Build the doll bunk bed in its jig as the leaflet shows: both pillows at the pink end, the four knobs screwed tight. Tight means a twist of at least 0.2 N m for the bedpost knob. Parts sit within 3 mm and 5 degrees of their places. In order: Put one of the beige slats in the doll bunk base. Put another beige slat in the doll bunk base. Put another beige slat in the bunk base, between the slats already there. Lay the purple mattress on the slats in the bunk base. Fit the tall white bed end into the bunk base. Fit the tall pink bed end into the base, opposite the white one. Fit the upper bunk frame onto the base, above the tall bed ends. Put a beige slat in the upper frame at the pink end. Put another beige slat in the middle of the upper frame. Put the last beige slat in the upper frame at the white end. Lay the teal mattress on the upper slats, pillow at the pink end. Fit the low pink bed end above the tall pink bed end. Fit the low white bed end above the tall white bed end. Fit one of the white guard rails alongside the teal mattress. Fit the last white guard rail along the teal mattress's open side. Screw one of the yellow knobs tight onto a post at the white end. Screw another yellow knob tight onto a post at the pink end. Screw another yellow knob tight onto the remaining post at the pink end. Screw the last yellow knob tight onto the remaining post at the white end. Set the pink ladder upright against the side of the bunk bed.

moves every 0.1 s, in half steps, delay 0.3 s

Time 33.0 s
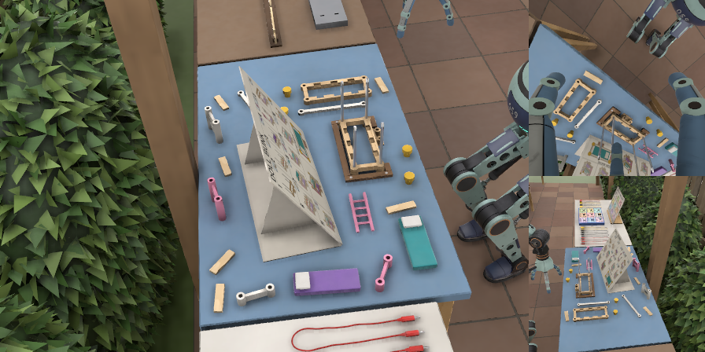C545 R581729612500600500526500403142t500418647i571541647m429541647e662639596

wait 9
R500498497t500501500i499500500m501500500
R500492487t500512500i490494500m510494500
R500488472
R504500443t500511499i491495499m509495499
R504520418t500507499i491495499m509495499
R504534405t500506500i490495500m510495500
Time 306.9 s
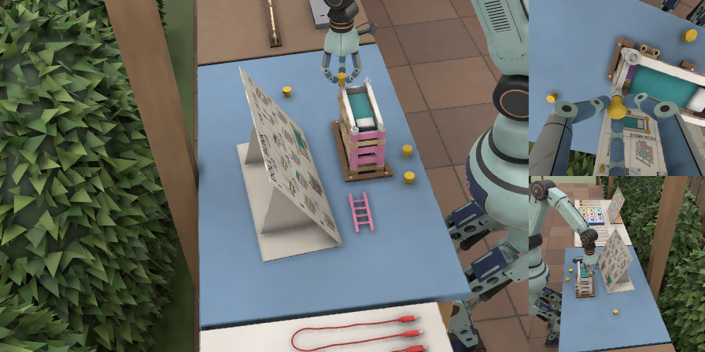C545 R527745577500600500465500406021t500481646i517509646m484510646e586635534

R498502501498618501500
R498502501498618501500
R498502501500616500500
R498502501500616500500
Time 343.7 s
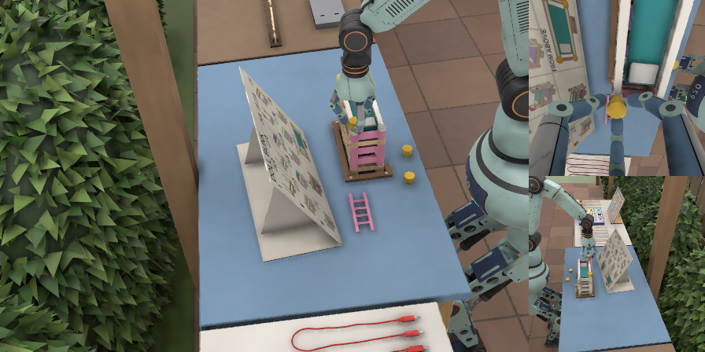C545 R530745531500600500593500464032t500477647i521512646m480512647e599630521

R500500500500508500500t500499500i496498500m501499500
R500500500500512500500t500499500i497498500
R500500500500528500500t500506498i495497497m506496497
R500500500500550500500t500510496i489494494m511493494
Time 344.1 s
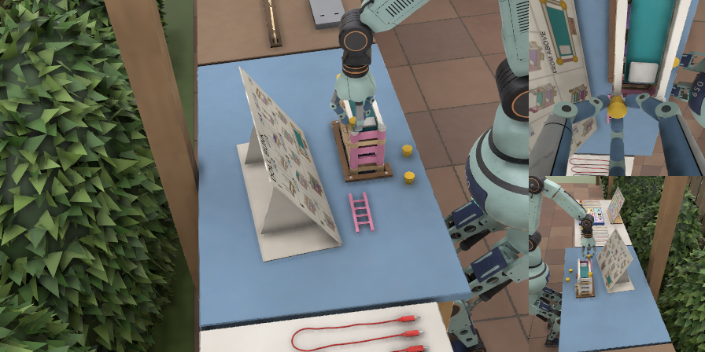C545 R530745531500600500591500459024t500480647i518510647m484510648e599630521

R500500500500580500500m512493494
R500500500500604500500
R500500500498614501500i489496495m511493494
R499502498498618501500t500509496i488495494m512492493
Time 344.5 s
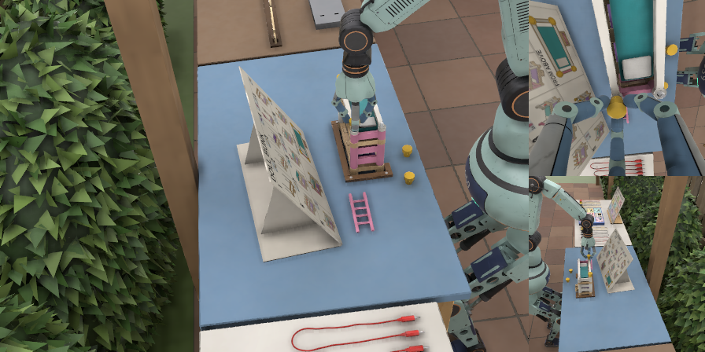C545 R530745531500600500570500429022t500481646i517508646m485510647e599630521

R500502500499620498500t500510495i486494493m514491492
R500502500499618498500t500511495
R499502498500618500500i486495493
R499500498498618501500
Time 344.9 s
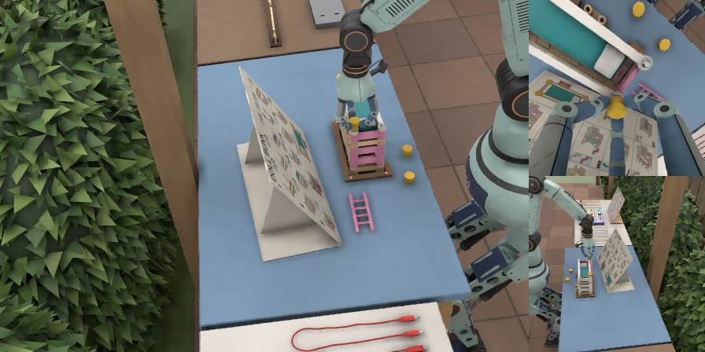C545 R530745531500600500492500400021t500481646i517508646m485509646e599630521

R499502498498616501500
R500502500500618500500
R499500498499618498500
R499500498498618501500
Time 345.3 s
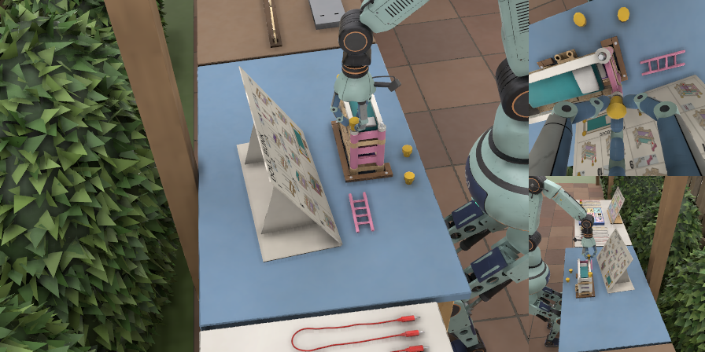C545 R530745532500600500419500442021t500481646i517508646m485509646e599630521

R499502498498618501500
R500502500498616501500
R500500500500618500500
R499500498500616500500
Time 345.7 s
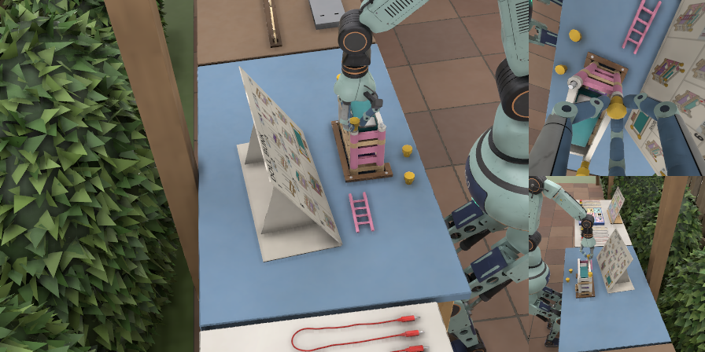C545 R530745531500600500403500526021t500481646i517509646m484509646e599630521

R499502498498618501500
R500502500498616501500
R500500500500616500500
R498500501500616500500
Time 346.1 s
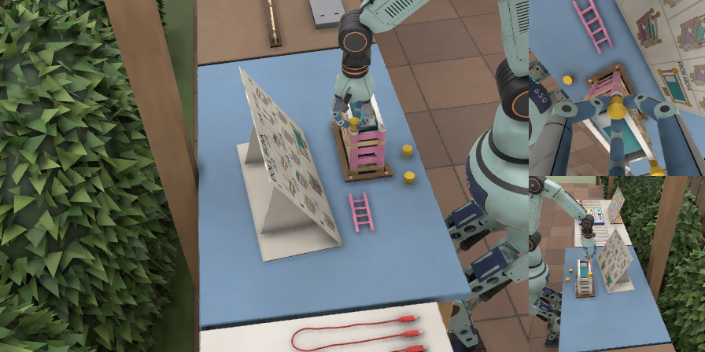C545 R530745531500600500458500591021t500482646i517509646m484509647e599630521

R498502501498616501500
R500502500498616501500
R500500500500618500500
R498500501500616500500
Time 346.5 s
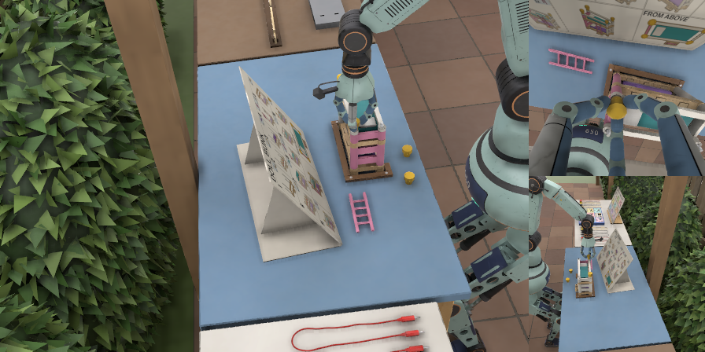C545 R530745531500600500543500590021t500482646i517509646m484509646e599630521

R498502501500606500500
R500502500500590500500i486495494m515492492
R500500500500552500500
R500500500500518500500
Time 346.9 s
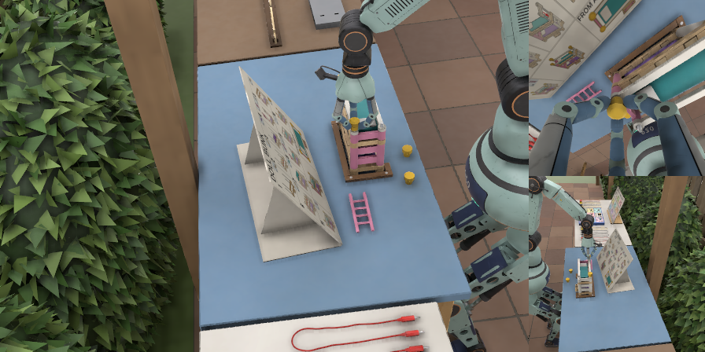C545 R530745531500600500596500529021t500482646i517509646m484509647e599630521

hold
hold
R500502500500494500500t500506497i491497496m510495495
R500502500500484500500t500502499i497499499m503498499
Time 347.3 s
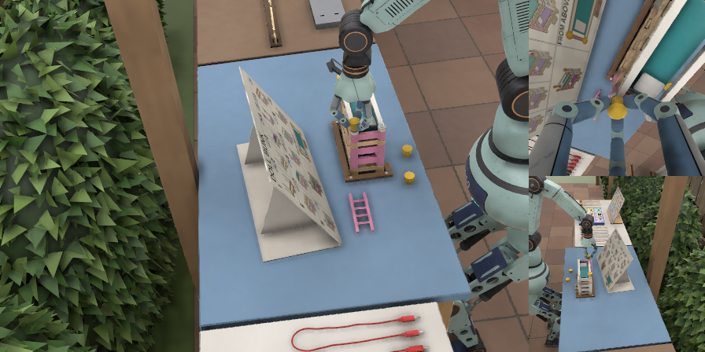C545 R530745531500600500600500505021t500482646i517509646m485510647e599630521

R500500500500464500500t500499500i501500500m499501500
R498500501500442500500t500497500i503501500m498502500
R498500501500414500500t500496500i504502500m497502500
R500500500501394502500
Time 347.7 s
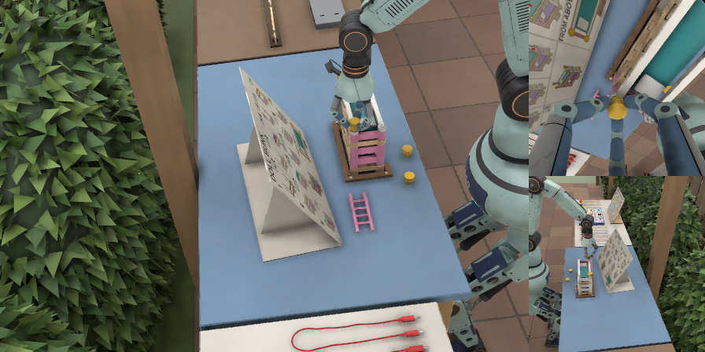C545 R530745531500600500598500518023t500481646i517510646m483510647e599630521

R500498500501384502500i502501500
R500498500502384499500t500499500m498501500
R500500500502384499500t500499500i500501500m498501500
R500500500500384500500
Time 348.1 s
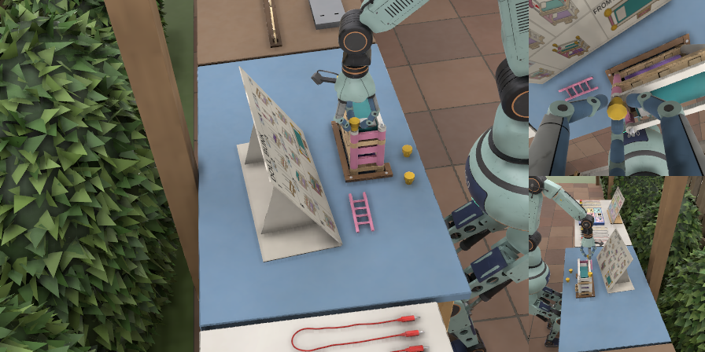C545 R530745531500600500561500580030t500477646i521512646m481512647e599630521

R500500500500384500500m499500500
R498500501500382500500t500499501
R497500500500384500500
R500500500500384500500
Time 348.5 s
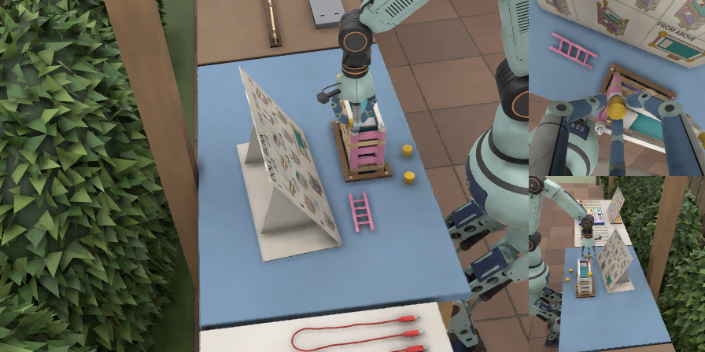C545 R530745531500600500477500597032t500476646i521512646m479513647e599630521

R502500499500384500500
R500500500502386499500
R499500498502384499500
R499500498500382500500
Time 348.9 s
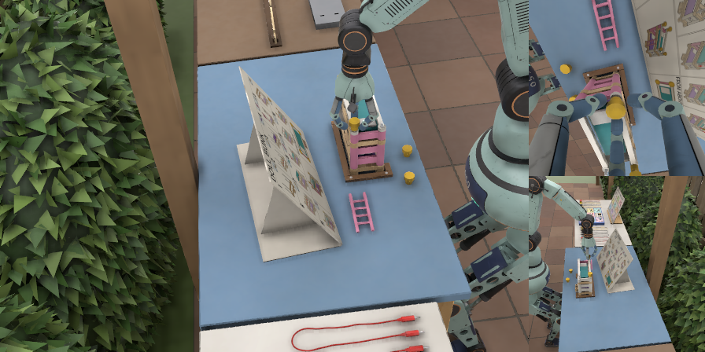C545 R530745531500600500411500546033t500475647i521512647m479512647e599630521

R500500500500382500500
R501500502500382500500
R500500500500382500500
R500500500501382502500
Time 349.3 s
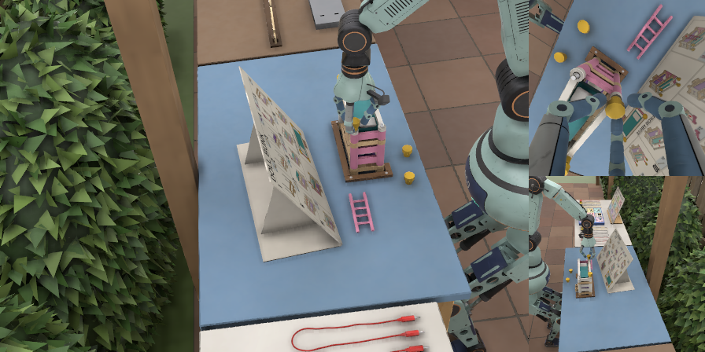C545 R529745531500600500408500462033t500475647i521512647m479512647e598630521

R502500499501384502500
R502500499502384499500
R500500500502382499500
R500500500500384500500
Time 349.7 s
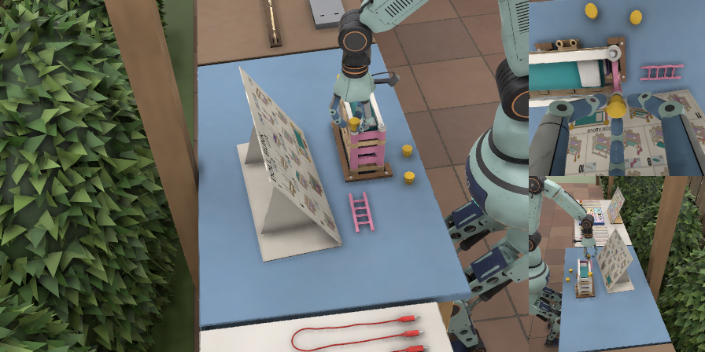C545 R530745531500600500470500405033t500475647i521512647m479512647e599630521

R501500502500382500500
R501500502501386502500
R500500500501396502500
R500500500500410500500
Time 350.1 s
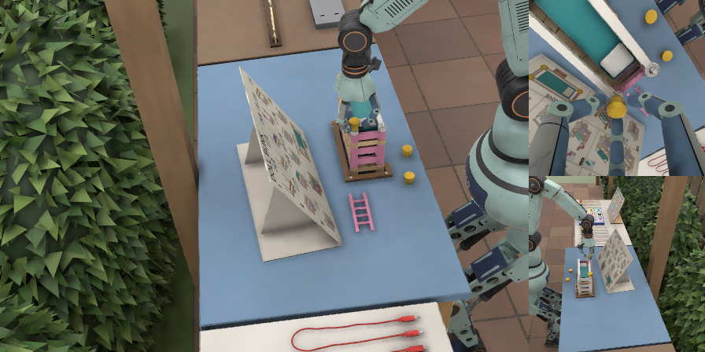C545 R530745531500600500554500416033t500475647i521512647m479512647e599630521

R500500500500448500500
hold
hold
hold
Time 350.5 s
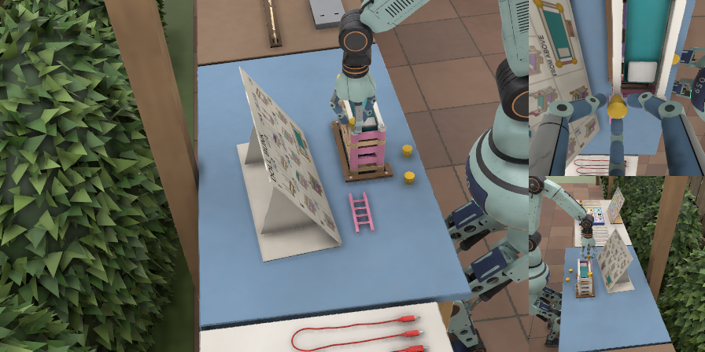C545 R530745531500600500593500463033t500475647i521512647m479512647e599630521

R500500500500502500500t500506500i496497500m505497500
R500500500500504500500
R500500500500504500500t500506500i496497500m505497500
R500500500500504500500t500506500i496498500m505497500
R500500500500508500500t500503499i498499499m503498499
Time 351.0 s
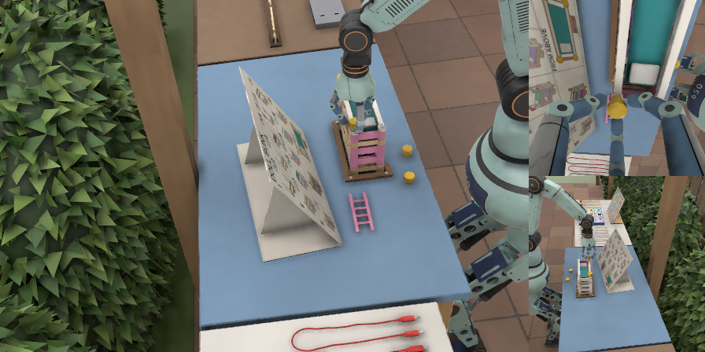C545 R530745531500600500593500464031t500476647i520512647m479512647e599630521

R500500500500512500500t500507496i492496496m508495495
R500500500500528500500t500510494i487493493m513492492
R500500500500550500500t500512494i485492492m514491492
R500500500500580500500t500511495
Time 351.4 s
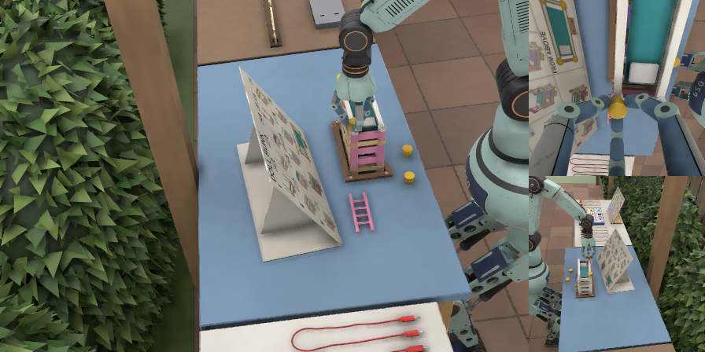C545 R530745531500600500591500459023t500481648i518510647m483510648e599630521

R500500500500604500500i486493493m513492493
R500500500499614498500
R500500500499618498500
R499502498500618500500
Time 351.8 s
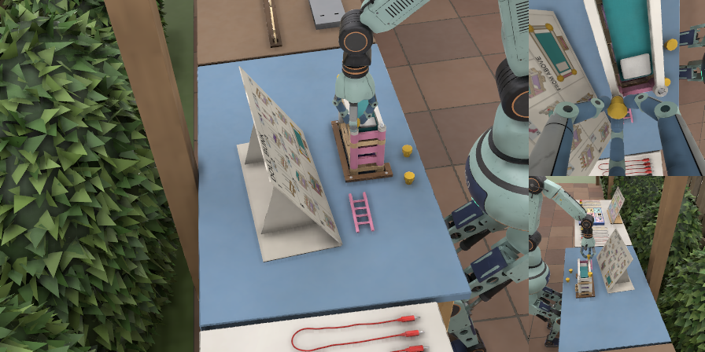C545 R530745531500600500563500422021t500482646i517509646m485509646e599630521

R500502497500616500500
R500502497498618501500
R499502498498620501500
R499500498500616500500
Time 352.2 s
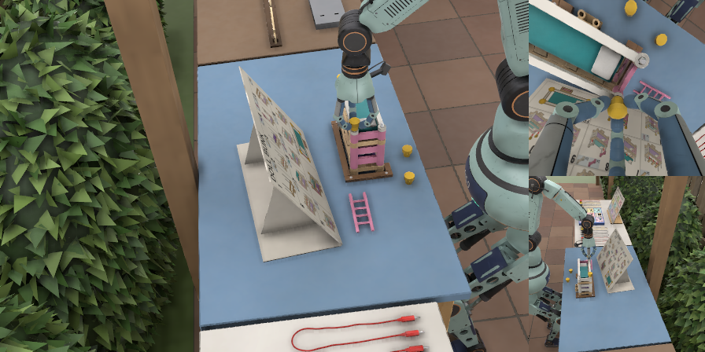C545 R530745531500600500481500402021t500482646i517509646m485509646e598630521

R499502498500616500500
R499502498498618501500i485495493
R499500498498618501500
R497502500498616501500
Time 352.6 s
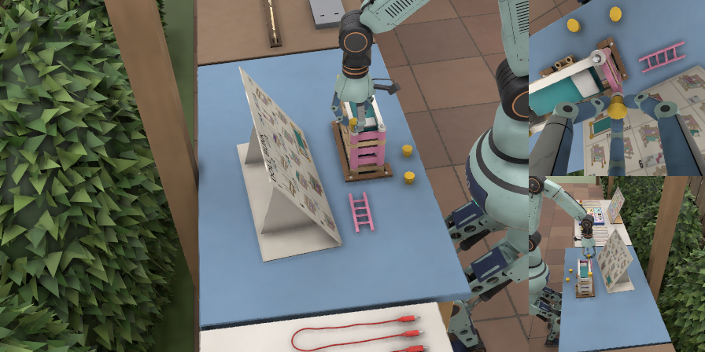C545 R530745531500600500418500443021t500482646i517509646m485509646e598630521

R497502500498618501500
R498502501498618501500
R498502501500616500500
R498502501500616500500
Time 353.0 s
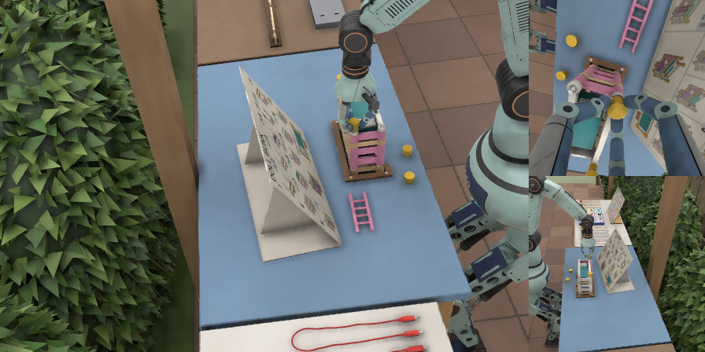C545 R530745531500600500407500537021t500482646i517509646m484509646e598630521

R498502501498616501500
R498502501498620501500
R500502503500618500500
R500502503500616500500
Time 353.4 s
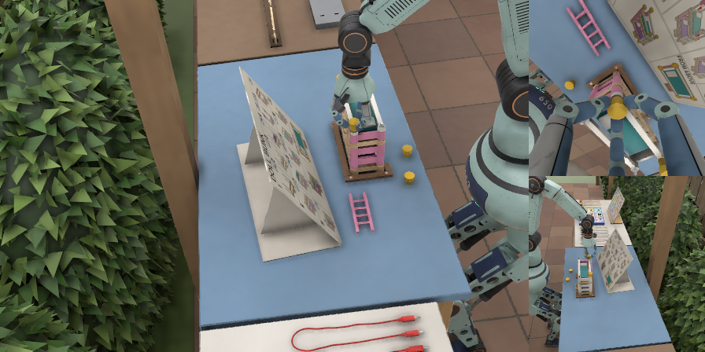C545 R530745531500600500469500595021t500482646i517509646m484509646e598630521

R498502501500616500500
R498502501500618500500
R498502501500614500500
R498502501500606500500
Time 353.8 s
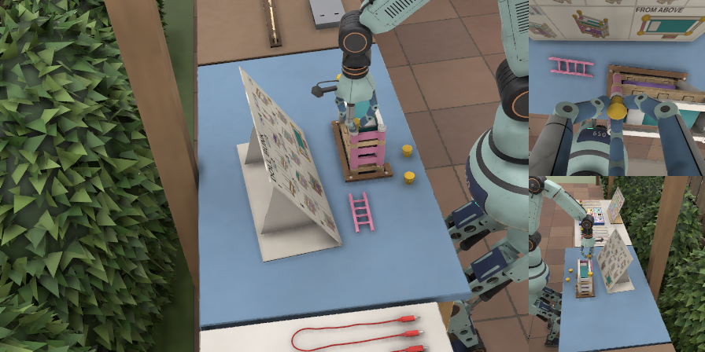C545 R530745531500600500553500585021t500482646i516509646m484509646e598630521

R500502503500590500500
R500502503501554502500
hold
R500500500500502500500
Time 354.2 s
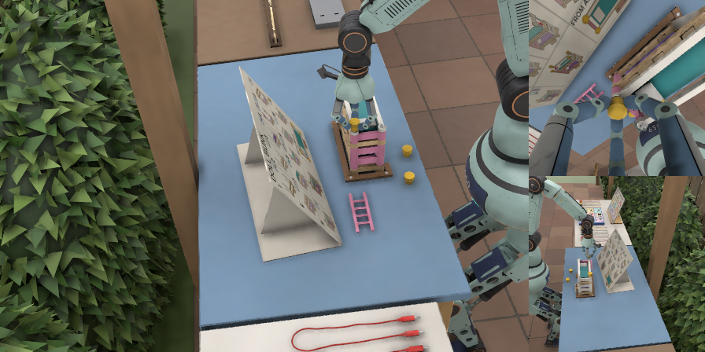C545 R530746531500600499598500520021t500482646i516510646m484509646e598630521

hold
hold
R501502502500494500500t500508497i490495496m511494495
R501502502500484500500t500503499i496498499m504498499
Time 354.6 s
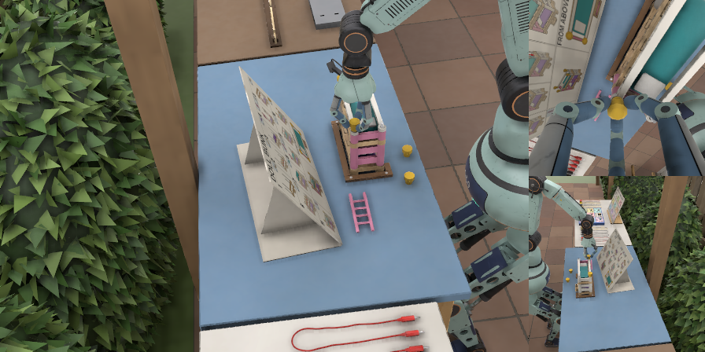C545 R530746531500600500600500504021t500482646i516510646m484509646e598630521

R498500501500464500500t500499500i501500500m499501500
R498500501502442499500t500497500i503501500m498502500
R500500500502416499500t500495500i504502500m497503500
R500500500500394500500
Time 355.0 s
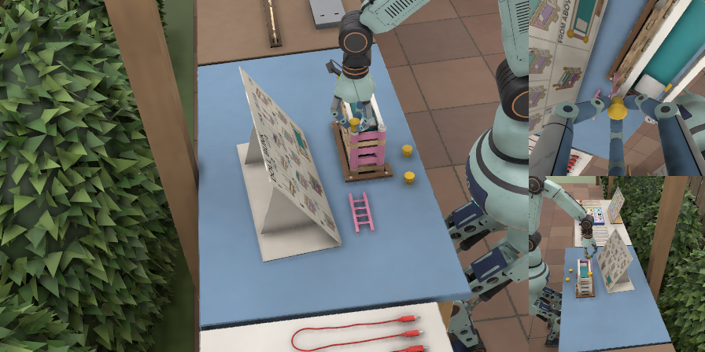C545 R530745531500600500599500513022t500482647i516510646m483509647e598630521

R500500500500384500500i502501500
R498498501501382502500t500498500m499501500
R500498500500380500500i501500500
R500500500500384500500
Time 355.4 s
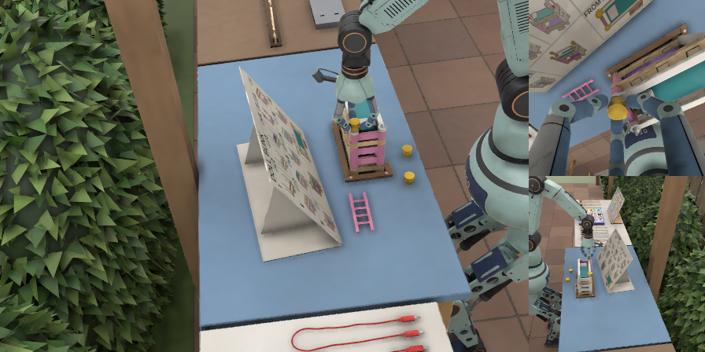C545 R530745531500600500577500564030t500477647i520512646m480512647e598630521

R500500500500384500500
R500500500500384500500
R500500500500382500500
R499500498500382500500
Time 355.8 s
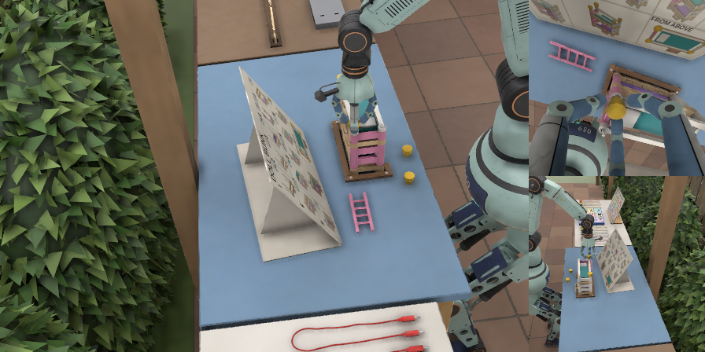C545 R529745531500600500490500599032t500476647i521512646m479512647e598630521

R499500498502382499500
R500500500502384499500
R500500500500382500500
R500500500500384500500
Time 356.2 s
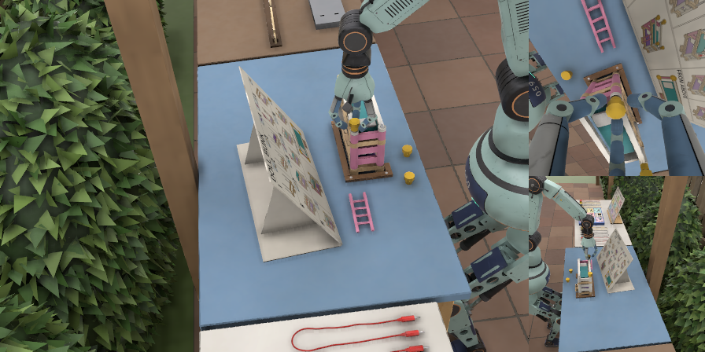C545 R529745531500600500417500556033t500476647i521512646m479512647e598630521

R500500500500382500500
R500500500500382500500
R500500500501384502500
R502500499501382502500
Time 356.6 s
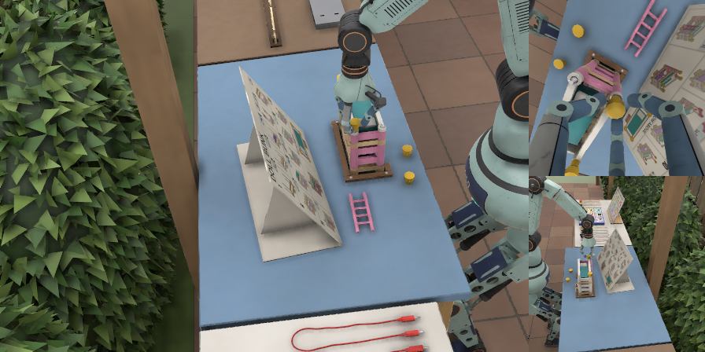C545 R529745531500600500401500483033t500476647i521512646m479512647e598630521

R502500499502384499500
R500500500502384499500
R500500500500384500500
R500500500500384500500
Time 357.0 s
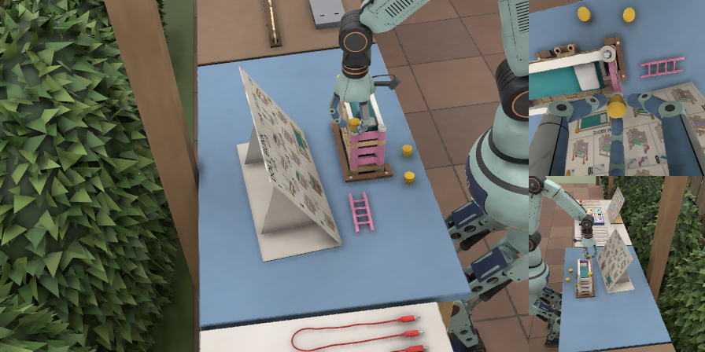C545 R530745531500600500460500408033t500475647i521512646m479512647e599630521

R500500500501382502500
R500500500501386502500
R501500502502398499500
R501500502502414499500
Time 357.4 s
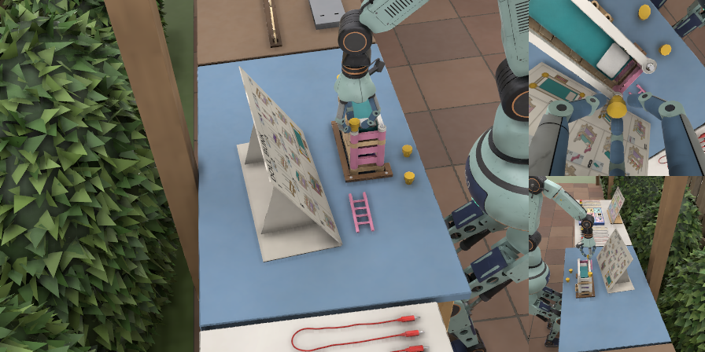C545 R530745531500600500545500411033t500475647i521512646m479512647e599630521

R500500500500448500500
hold
hold
hold
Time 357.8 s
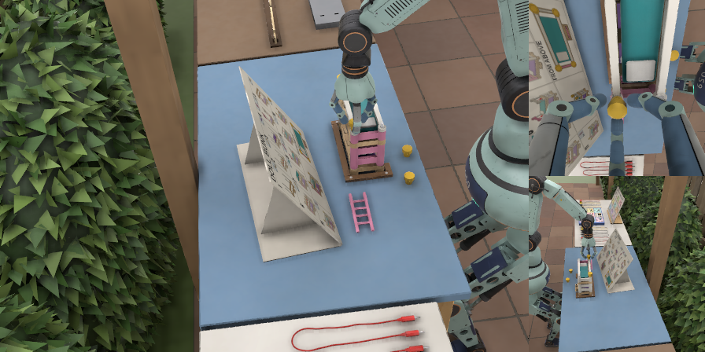C545 R530745531500600500592500461033t500476647i521512646m479512647e598630521

R500500500500502500500t500505500i496498500m505497500
R500500500500504500500
R500500500500504500500t500505500i496498500m505497500
R500500500500504500500t500505500i496498500m505497499
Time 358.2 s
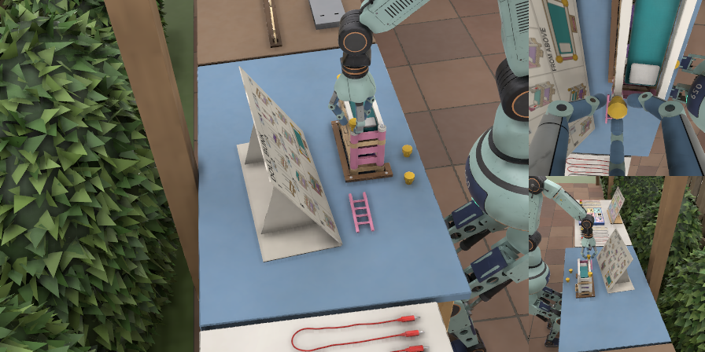C545 R530745531500600500593500464031t500476647i520512646m480512647e598630521

R500500500500506500500t500501500i500499500m502499499
R500502500500512500500t500504498i495497498m507496497
R500502500500530500500t500508496i490494495m512493494
R500500500500550500500t500511495i486493493m515490492
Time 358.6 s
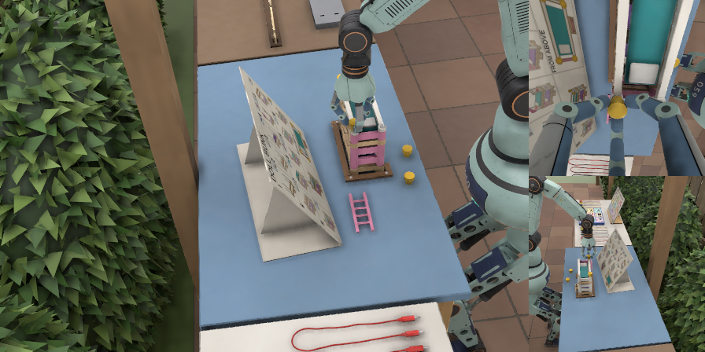C545 R530745531500600500592500460024t500481647i518510647m483510647e599630521

R500500500500580500500
R500500500500604500500i486494493m513491492
R500502500500616500500
R500502500500616500500
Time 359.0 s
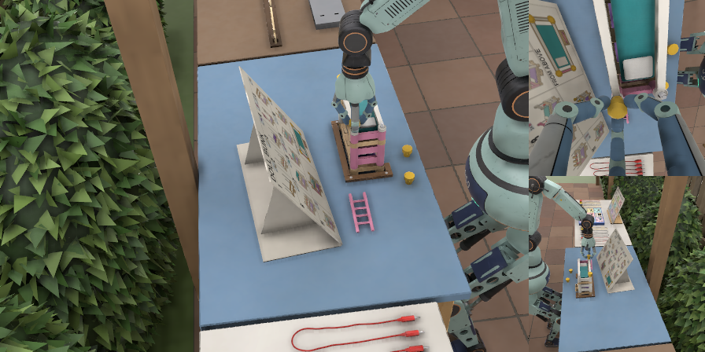C545 R530745531500600500571500430021t500482646i517509646m485510647e598630521

R500502500498618501500m512491493
R499502498498618501500
R499502498499618498500
R499502498499616498500
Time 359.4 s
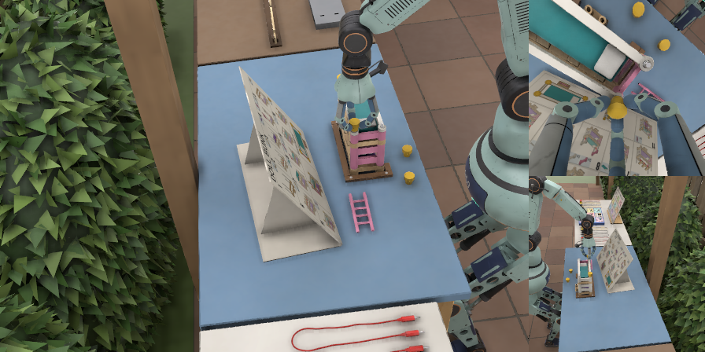C545 R530746531500600500492500400021t500482646i517509646m485509646e598630521

R499502498498618501500i486496494
R499502498498618501500
R499502498500620500500
R497502500500616500500
